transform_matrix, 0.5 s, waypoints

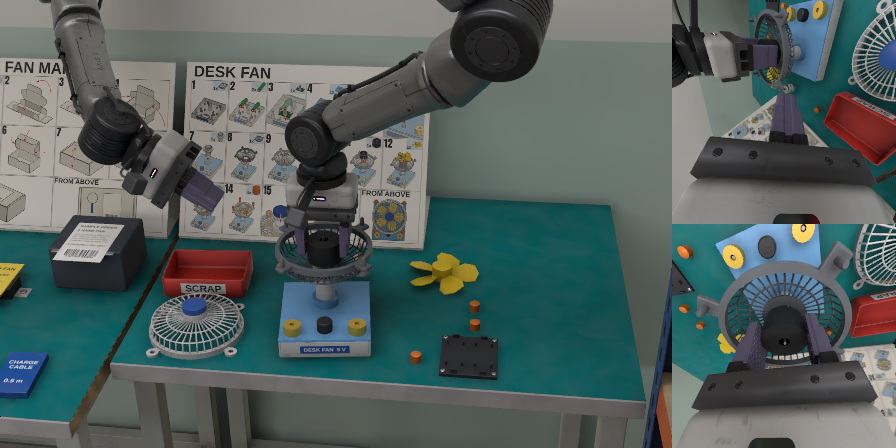R 164 -122 136, 0 0 -100, -73 69 0, 49. L 58 5 191, 55 -63 -54, -35 41 -84, 0. Base. Camera -536 -1153 873, 50 71 -49, 81 -59 -3
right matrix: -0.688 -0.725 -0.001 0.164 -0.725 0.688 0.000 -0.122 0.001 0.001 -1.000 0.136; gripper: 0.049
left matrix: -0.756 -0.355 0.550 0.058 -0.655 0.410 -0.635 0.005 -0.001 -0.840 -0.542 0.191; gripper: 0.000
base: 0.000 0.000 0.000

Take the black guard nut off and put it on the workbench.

right matrix: -0.789 -0.615 -0.002 0.176 -0.615 0.789 -0.001 -0.129 0.002 0.000 -1.000 0.180; gripper: 0.039
left matrix: -0.737 -0.432 0.519 0.068 -0.675 0.438 -0.594 -0.007 0.030 -0.788 -0.615 0.188; gripper: 0.015
